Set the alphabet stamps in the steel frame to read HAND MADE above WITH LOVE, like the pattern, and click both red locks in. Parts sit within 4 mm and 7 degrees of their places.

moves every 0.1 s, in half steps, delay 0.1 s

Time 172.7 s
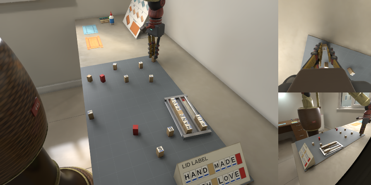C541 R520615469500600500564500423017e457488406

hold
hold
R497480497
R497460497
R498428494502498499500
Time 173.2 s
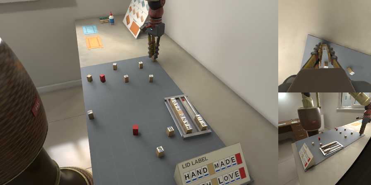C541 R520613469500600500564500423017e457487405

R502410482500494500500
R512414445498486501500
R523436403498476501500
R532462374497470499500
R536478367497468499500
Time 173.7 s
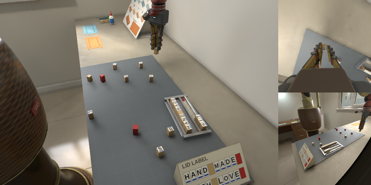C541 R523596456501600500573500432017e457467399

R535490365496464499500
R536496367497462497500
R536496367497460497500
R535496365497460497500
R535494365497460497500
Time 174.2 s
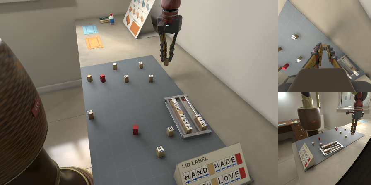C541 R533595423503600499591497459017e463455383

R535496365499460496500
R535496365499460496500
R536496367497462497500
R536496367497462497500
R537500369499464496500
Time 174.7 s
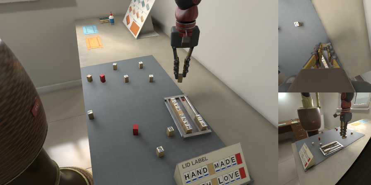C541 R543595386506600500600494495017e469449361

R535506371499466498500
R532514379499470498500
R525524402499476496500
R518532430499482496500
R508528463
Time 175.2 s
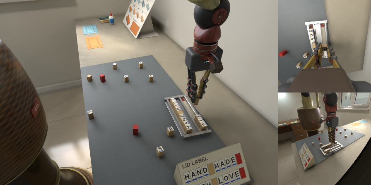C541 R550599360507600502598493518017e474451347

R504520486499494498500
R499508498
hold
R496496499
hold
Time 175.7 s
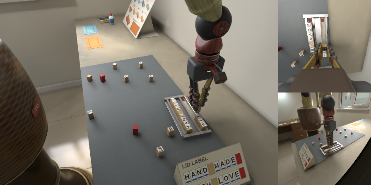C541 R551603357508600502597492522017e476455344

R497498499
hold
hold
R500498500
hold
hold
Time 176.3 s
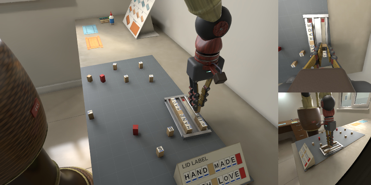C541 R551604357508600502597492522017e476455344

hold
hold
R497508499
R497518497
R497528497
R499526496
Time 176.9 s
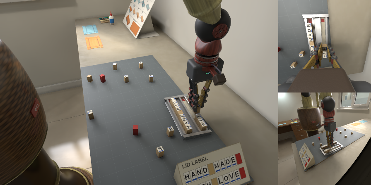C541 R551607357508600502597492522017e477458344

R499522496
R497516497
R497512499
R499510498500500500500
R499508496499500504500
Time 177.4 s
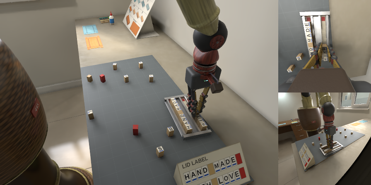C541 R551612357508600502597492522017e478461344

R502504495498500507500
R501502496498500507500
R499502498
hold
R497498499500500500500
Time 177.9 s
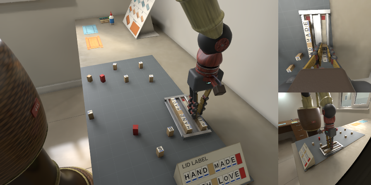C541 R552614357504600501597496522017e480465345

hold
hold
R497496499500500500510
hold
hold
hold
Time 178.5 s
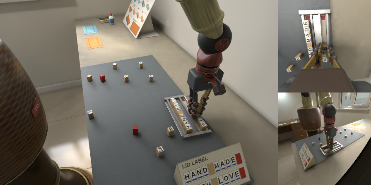C541 R552614357503600501597497522017e480465345

R499494498
hold
hold
hold
hold
R497482499
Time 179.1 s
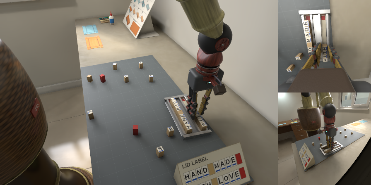C541 R552614357503600501597497522028e480465345

R494464500
R476442510500496500500
R449436524501490502500
R420446543501484502500
R396466555501482502500
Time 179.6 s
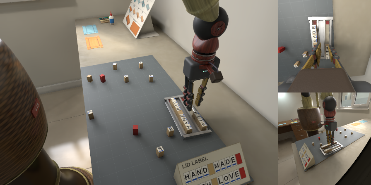C541 R543602361504600501596496528028e473451347

R382488562499478503500
R383494564499476503500
R383498564499476503500
R384498562501476502500
R381498561501474502500
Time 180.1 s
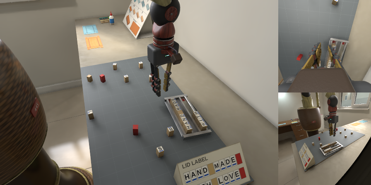C541 R517601377503600500590497544028e464442356

R381496561501474502500
R382496562501472504500
R382498562501472504500
R384498562501472502500
R384498562499474503500
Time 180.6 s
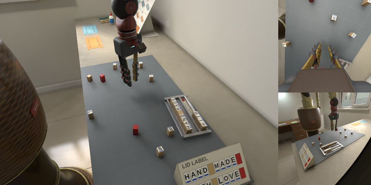C541 R488601393502600501577498564028e451436369

R384496562499474503500
R382498562501474502500
R382496562501476502500
R384498562501476504500
R388504560501478504500
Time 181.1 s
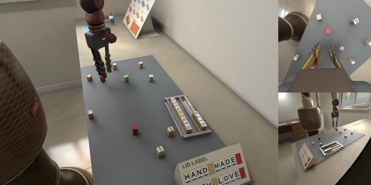C541 R459601409502600500561499579028e435432383

R395512558501480502500
R413520547501484502500
R436526535501488502500
R464526517
R486520507503496501500
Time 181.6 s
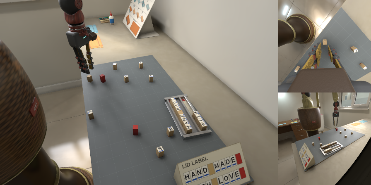C541 R437606422501600499548500587028e421435395

R497510499
R499502498
hold
hold
hold
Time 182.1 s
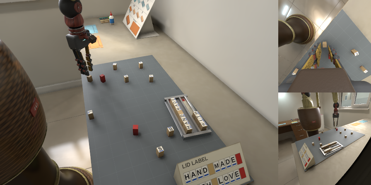C541 R436608422500600500548500588028e421438397

R497504499
R497512499
R497520499
R497522499
R497520499
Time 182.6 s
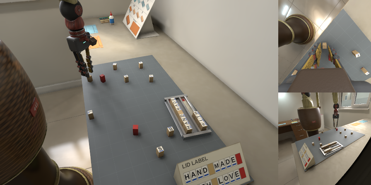C541 R436611422500600500548500588028e421440398

R499516498500500500486
R499510498
R499506496
R499500498
hold
